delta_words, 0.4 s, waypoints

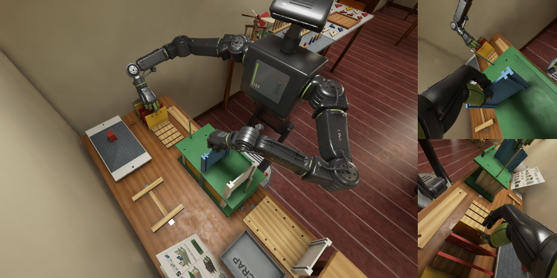R -282 788 760, 2 100 0, 64 -1 -76, 16, tips 15 31 125, 23 62 125, 6 63 125, -10 40 66, -21 39 60. L 59 671 418, -13 99 -6, 64 4 -77, 1, tips 15 -38 124, 24 -54 125, 6 -54 125, -10 -42 56, -22 -42 51. Base. Camera 939, 3 82 57, 100 -4 0

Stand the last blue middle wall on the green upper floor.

R open 1t500500500i500500500m500500500r500500500l500500499 L right 1 down 8 close 1t501487495i498507497m500506497r500500500l501500501
